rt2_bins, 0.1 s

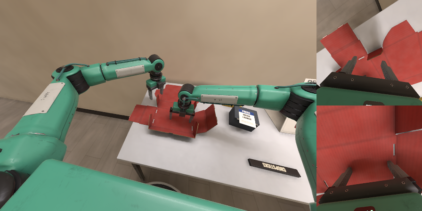R 552 -34 15, 0 0 -100, 0 -100 0, 109. L 645 139 103, 0 0 -100, 78 -63 0, 75. Base. Camera 131 17 547, 68 15 -72, 21 -98 0

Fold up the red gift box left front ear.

0 128 128 128 128 128 128 0 129 128 126 128 128 152 44 128 128 128
